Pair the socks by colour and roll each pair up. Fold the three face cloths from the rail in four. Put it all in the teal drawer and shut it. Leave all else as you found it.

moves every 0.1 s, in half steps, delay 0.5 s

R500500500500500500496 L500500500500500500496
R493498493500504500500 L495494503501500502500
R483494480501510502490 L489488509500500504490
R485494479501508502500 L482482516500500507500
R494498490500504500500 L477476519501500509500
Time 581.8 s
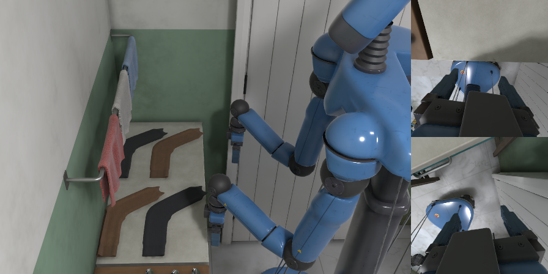C538 R542800604500600500514500599094e597766553 L518804502500600500514500599094e576765451

L481480514501500506500
hold
L498498501501500502500
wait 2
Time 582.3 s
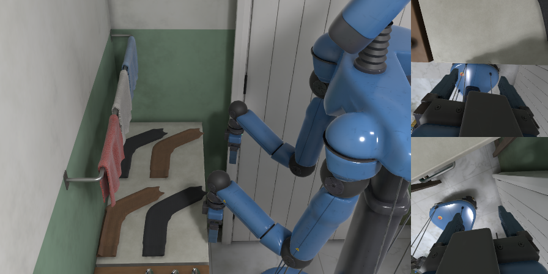C538 R539799601500600501519499598084e597766552 L515801505496600500514500599094e575765452

hold
B501499500
B504494503
B510484507
B517473511
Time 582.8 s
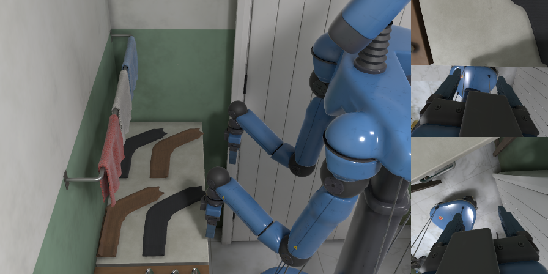C538 R539799601500600500519500598084e597766552 L513799506494600501514500599084e573764454

B524463515
B529456518
B532451520
B534448521
B534447522
B534449522
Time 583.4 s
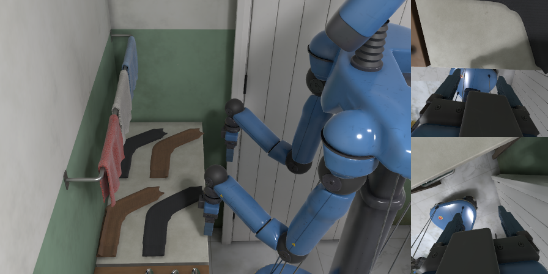C538 R535798605499600501517499598084e593766558 L510799510493600502512499599084e571764460

B531453521
B528458518
B523465515
B517474511
B510484507
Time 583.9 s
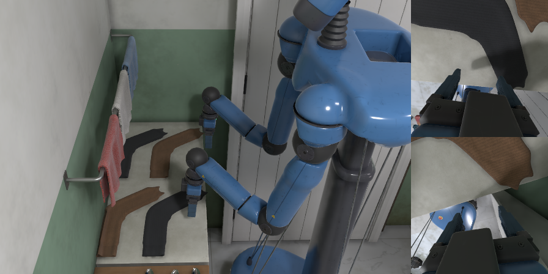C538 R511799629500600500510500600084e574766586 L495799532493600500504500600084e559764485

hold
hold
hold
hold
hold
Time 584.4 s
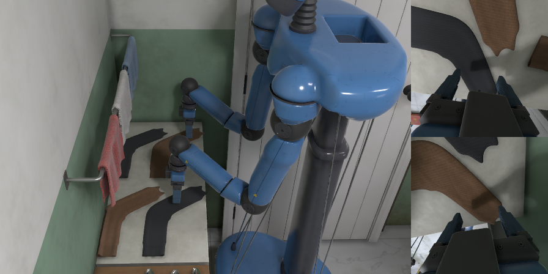C538 R491800646500600500503500600084e556766606 L480800547494600500498500600084e548764505

hold
hold
hold
hold
hold
